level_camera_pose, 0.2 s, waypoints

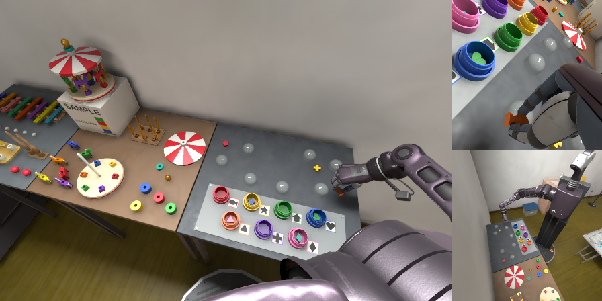R 351 615 290, 0 100 0, -98 0 18, 6, tips 13 25 105, 13 49 106, 6 37 57, -8 35 50, -18 34 46. Base. Head -20 54. Camera 679, 0 81 58, 100 0 0
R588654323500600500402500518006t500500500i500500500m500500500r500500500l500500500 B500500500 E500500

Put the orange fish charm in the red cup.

R573652323500600500400500510000t500508498i501492498l500499500 E501500
